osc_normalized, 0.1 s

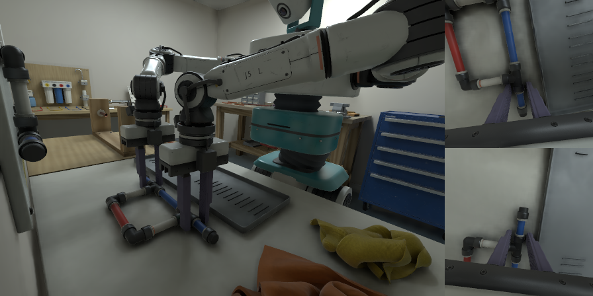R 478 -178 18, 0 0 -100, -100 3 0, 35. L 486 38 19, 0 0 -100, -100 7 0, 35. Base. Camera 715 339 282, -68 -68 -27, -72 69 5

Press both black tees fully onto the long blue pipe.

[-0.001, 0.001, -0.002, 0.000, 0.000, 0.000, 0.45, 0.000, 0.000, -0.004, 0.000, 0.000, 0.000, 0.45, 0.000, 0.000, 0.000]
